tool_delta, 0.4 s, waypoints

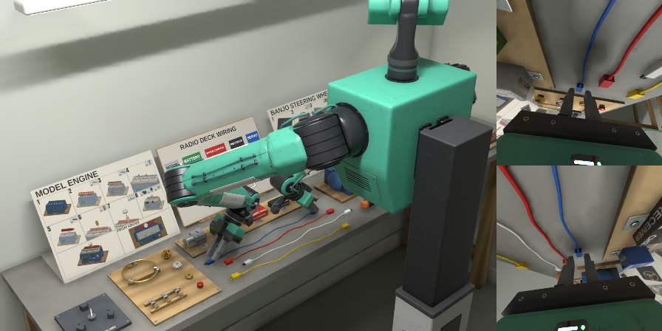R 198 1174 1848, 52 75 41, -62 0 79, 20. L -142 1174 1581, -52 75 -41, 62 1 -78, 20. Base. Camera 1202, -1 48 88, 100 3 0

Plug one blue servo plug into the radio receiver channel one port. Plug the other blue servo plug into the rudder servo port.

R507500508500500500500 L507500508501501501500 B500500500
